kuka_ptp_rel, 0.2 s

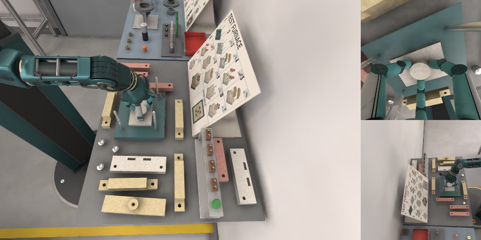R joints -38 -10 99 27 -57 135, 286 216 53, 0 1 -100, -27 -96 -1, 45, tips 0 -33 152, 25 15 152, -27 16 152. Torso joints 811. Base. Camera 602 -37 605, -26 47 -85, 83 56 5

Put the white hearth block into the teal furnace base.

PTP_REL {A1 -0.06, A2 -0.09, A3 0.39, A4 -0.11, A5 -0.23, A6 0.22}
GRIP(47.9)
SET_thumb({thumb_x 0.0, thumb_y 1.4, thumb_z -1.0})
SET_middle({middle_x -0.9, middle_y 0.5, middle_z -0.2})
